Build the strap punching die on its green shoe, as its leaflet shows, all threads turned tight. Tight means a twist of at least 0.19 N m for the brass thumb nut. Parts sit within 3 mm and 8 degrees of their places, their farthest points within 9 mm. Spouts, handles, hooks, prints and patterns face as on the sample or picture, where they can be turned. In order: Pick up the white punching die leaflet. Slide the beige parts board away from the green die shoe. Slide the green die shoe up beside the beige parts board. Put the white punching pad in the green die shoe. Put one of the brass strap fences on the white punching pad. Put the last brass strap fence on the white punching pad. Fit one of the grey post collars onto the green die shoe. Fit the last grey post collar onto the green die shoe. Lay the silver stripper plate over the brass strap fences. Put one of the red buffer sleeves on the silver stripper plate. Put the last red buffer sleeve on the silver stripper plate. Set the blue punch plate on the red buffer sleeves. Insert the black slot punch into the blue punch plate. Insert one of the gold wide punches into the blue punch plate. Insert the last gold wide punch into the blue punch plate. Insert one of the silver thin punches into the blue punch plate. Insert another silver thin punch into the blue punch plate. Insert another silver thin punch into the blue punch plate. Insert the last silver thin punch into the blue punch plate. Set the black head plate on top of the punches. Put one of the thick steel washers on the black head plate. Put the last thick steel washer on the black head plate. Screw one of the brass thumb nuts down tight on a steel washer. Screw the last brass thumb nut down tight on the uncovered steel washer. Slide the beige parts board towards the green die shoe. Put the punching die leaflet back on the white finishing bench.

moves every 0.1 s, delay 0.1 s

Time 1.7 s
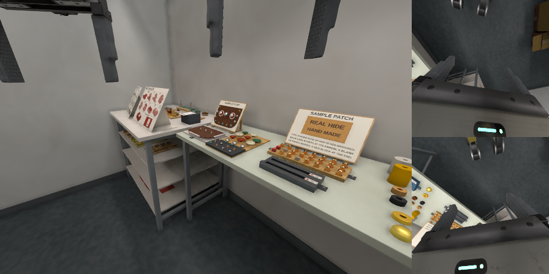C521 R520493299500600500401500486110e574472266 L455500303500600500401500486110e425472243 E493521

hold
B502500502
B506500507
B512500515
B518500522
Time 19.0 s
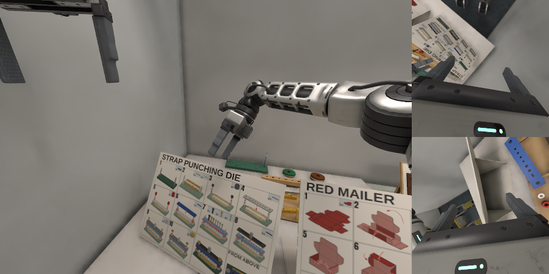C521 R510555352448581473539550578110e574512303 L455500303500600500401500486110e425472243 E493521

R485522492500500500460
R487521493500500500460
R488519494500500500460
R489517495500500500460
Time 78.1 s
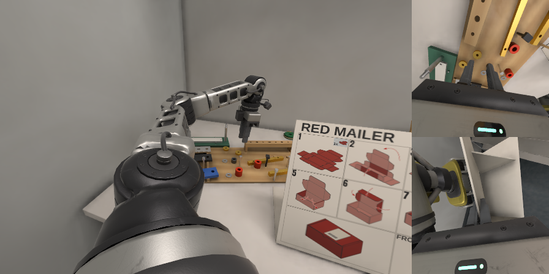C529 R558559215445582519583550526002e577505134 L542578387493600498517499402030e482536354 E574529

L550501479501496495500
L547504480501496495500
L534512485
L519516492
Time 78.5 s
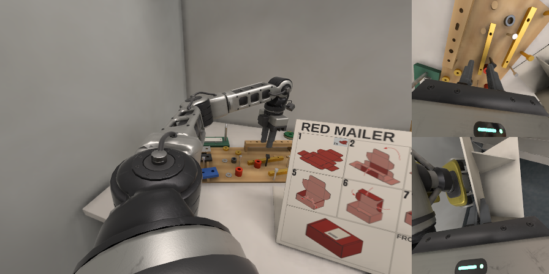C529 R558559215445582519583550526002e577505134 L563579379500600500523500403030e495537354 E574529

L507512497
L502504499500500499500
hold
hold
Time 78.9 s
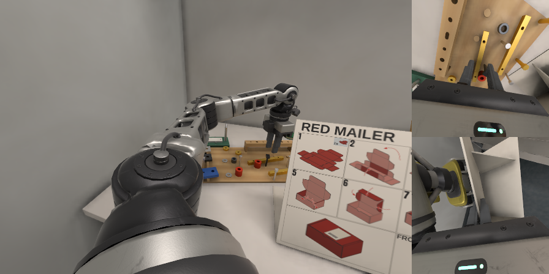C529 R558559215445582519583550526002e577505134 L566583377500600500523499403030e498538354 E574529

hold
hold
L499508501
L499517501501500501500
L499523501
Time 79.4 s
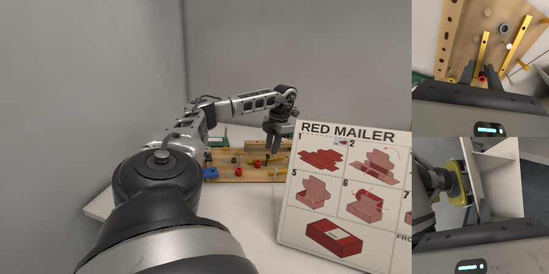C529 R558559215445582519583550526002e577505134 L566585377500600500523500403030e498538354 E574529

L500524500
L500520500
L500514500
L500507500
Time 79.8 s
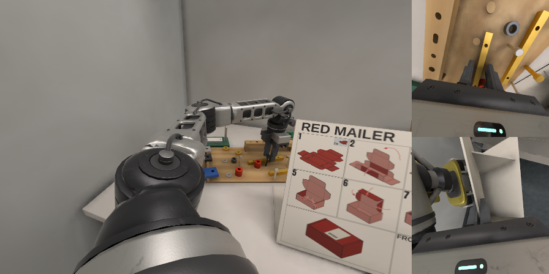C529 R558559215445582519583550526002e577505134 L566594377500600500523500403030e498541354 E574529

hold
hold
L500499500500500500471
hold
